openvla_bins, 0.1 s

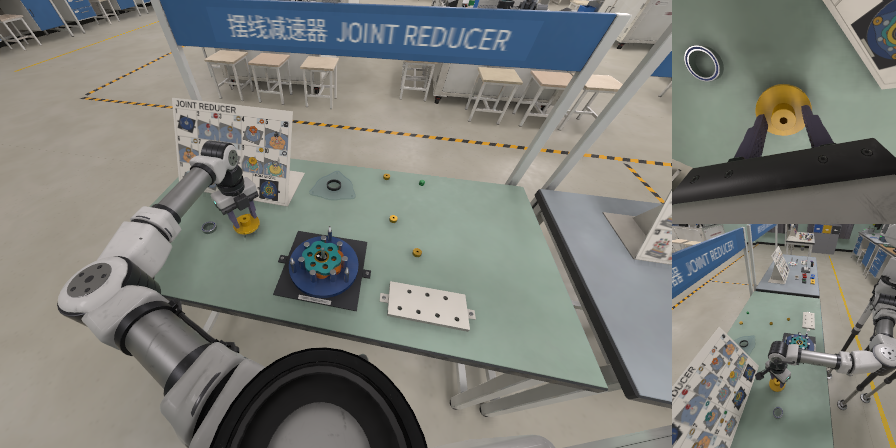R -278 -16 783, 0 66 75, 73 -52 45, 49. Base. Head -9 49. Camera 1426, 0 -66 -75

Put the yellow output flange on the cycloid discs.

128 128 128 128 128 129 20 128 128 128 128 128
